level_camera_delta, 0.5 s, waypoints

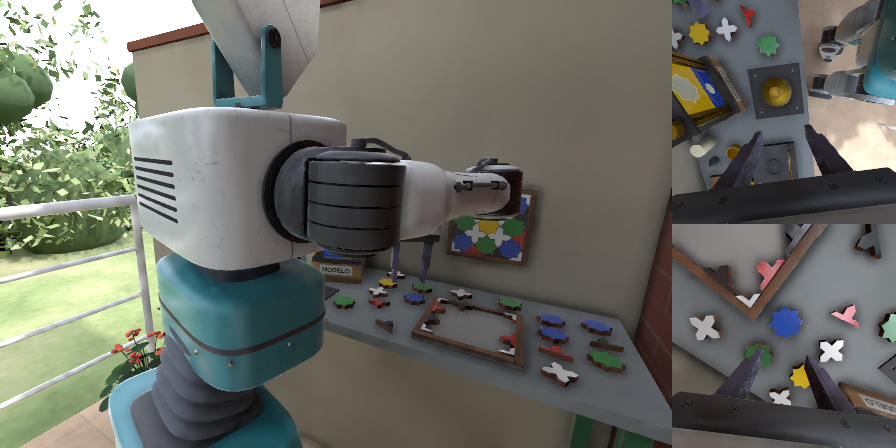R 210 342 850, -1 99 13, -100 0 -3, 71. L -149 200 851, 0 100 0, -48 0 -88, 70. Base. Camera 390, 0 22 98, 100 -2 0

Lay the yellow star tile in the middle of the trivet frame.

R450507553507471501500 L500500500500500500500 B500500500
